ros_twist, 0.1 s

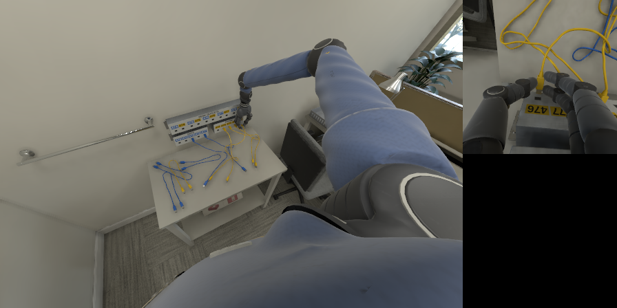R 895 -525 136, 5 0 -100, -5 100 0, 9, tips 0 -16 176, 15 16 178, -15 16 178. Base. Head -27 51. Camera 127 -43 913, 56 -28 -78, -45 -89 0

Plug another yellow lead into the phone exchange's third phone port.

twist: {linear: {x: 0.030, y: 0.002, z: 0.010}, angular: {x: -0.10, y: -0.02, z: 0.00}}
gripper: {position: 0.000}
thumb: {thumb_x: 0.000, thumb_y: 0.000, thumb_z: 0.000}
index: {index_x: 0.000, index_y: 0.000, index_z: 0.000}
middle: {middle_x: 0.000, middle_y: 0.000, middle_z: 0.000}
cmd_vel: {linear: {x: 0.000, y: 0.000}, angular: {z: 0.00}}
head: {pan: 0.00, tilt: 0.00}
